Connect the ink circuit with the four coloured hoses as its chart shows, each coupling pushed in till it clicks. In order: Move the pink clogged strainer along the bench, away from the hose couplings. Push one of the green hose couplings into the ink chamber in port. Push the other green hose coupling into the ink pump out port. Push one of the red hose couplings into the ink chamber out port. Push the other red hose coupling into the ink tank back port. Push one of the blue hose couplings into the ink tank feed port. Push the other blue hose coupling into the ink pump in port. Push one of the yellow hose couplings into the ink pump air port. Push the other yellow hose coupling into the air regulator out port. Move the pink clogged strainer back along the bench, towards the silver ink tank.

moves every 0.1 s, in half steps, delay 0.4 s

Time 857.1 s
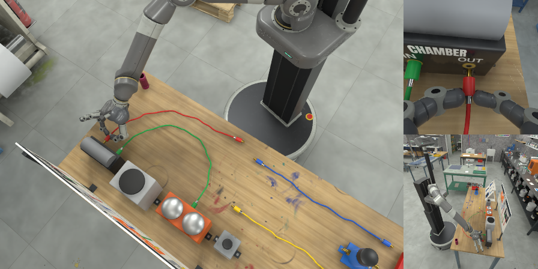C567 R377812380455576452421491560010t500480658i530626655m500513660r470626656e468695459

R494498495
hold
hold
hold
R493500490
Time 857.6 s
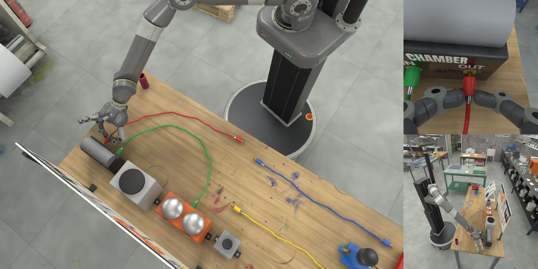C567 R376812378455576452421491560010t500480658i530626655m500513660r470626656e468696457

R489500485
R488500484
R485496481
R484498479
R485498478
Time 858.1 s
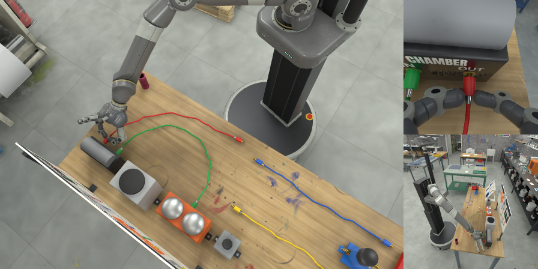C567 R375812377455576452421491560010t500480658i530626655m500513660r470626656e468697456

R488498484
hold
hold
R494498492t500510494m500484491
R500498497t500499500m500499500
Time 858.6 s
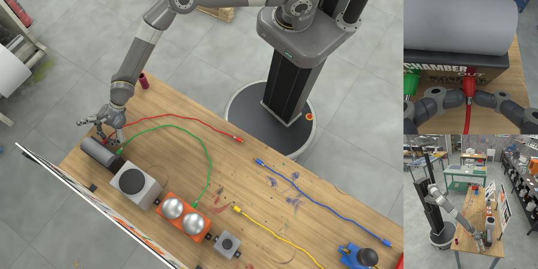C567 R374812376456576452421492560010t500480658i530626655m500514660r470626656e467698454

R501498499t500498500m500501500
R503496500t500497500m500503500
R513486504500496500500t500496500m500504500
R527476512497492500500t500493500m500509500
R554472515494482500500i500499501m500510499r500499501
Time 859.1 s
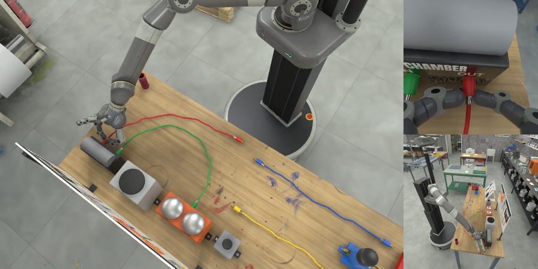C567 R374812376455576452421491560010t500480658i530626655m500513660r470626656e467698455

R580476514494474500500t500497500m500507500
R592480509493468499500i500499501m500502500
R601486503491464498500
R602492501493462499500
R602494501493462499500
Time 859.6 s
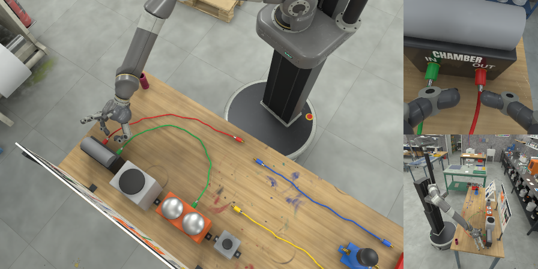C567 R383807378460574446415492553028t500473658i530626656m500524660r470626656e468693464

R602496501494462497500
R605500498494462497500
R605500498496464499500
R606502500499464499500
R608504498499464499500
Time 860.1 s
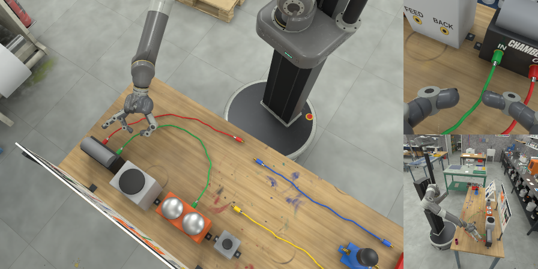C567 R411804379480571433403494523029t500473658i530625656m500525660r470625656e471694488

R606506497500464500500e508516527
R605506498501464501500e505510515
R605506498501464501500
R606508500501464501500
R605508498501464501500
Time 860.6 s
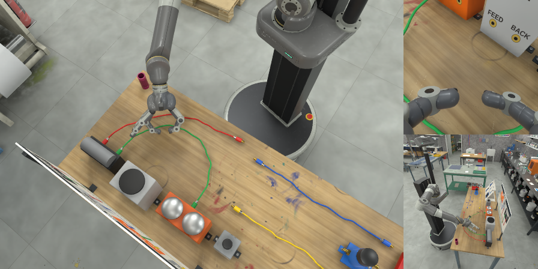C567 R438804379501570428400493493029t500473658i530625656m500525660r470625656e474697500

R605508498503464500500
R605508498503464503500
R605508498503464503500
R603508497503464503500
R598508497501466501500
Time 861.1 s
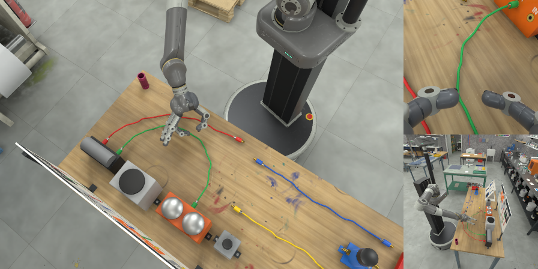C567 R470806379524571434410490457029t500473658i530625656m500525660r470625656e475698502

R592508497501468501500
R574504500501474501500e490500469
R551502498501482501500
R525502499500490500500
hold
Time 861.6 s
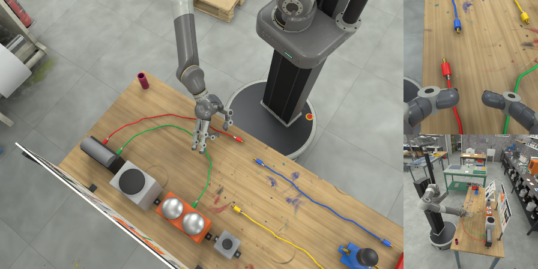C567 R499808379542573446429489430029t500473658i530625656m500525660r470625656e473695494

hold
hold
R505514494500498500500
R512530490500496500500
R514542488
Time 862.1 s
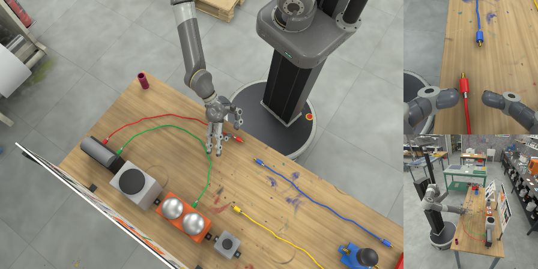C567 R508809379547574452438488422029t500473658i530625656m500525660r470625656e471695489

R509546490501498501500
R507538495
R503526497500498500500
R500520500
R499514501
